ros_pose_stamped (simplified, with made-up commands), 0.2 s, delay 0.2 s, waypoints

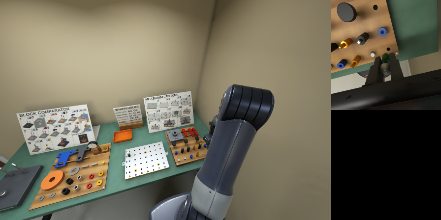R 359 -261 67, 0 0 -100, 0 -100 0, 17. Base. Camera 24 130 707, 76 -20 -61, -25 -97 0
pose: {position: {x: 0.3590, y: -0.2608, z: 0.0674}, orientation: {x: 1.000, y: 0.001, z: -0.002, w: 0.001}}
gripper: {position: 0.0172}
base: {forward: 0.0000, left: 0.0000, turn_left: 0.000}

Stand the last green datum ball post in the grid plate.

pose: {position: {x: 0.3988, y: -0.1886, z: 0.1074}, orientation: {x: 1.000, y: 0.007, z: 0.001, w: 0.005}}
gripper: {position: 0.0003}
base: {forward: 0.0005, left: -0.0002, turn_left: 0.000}
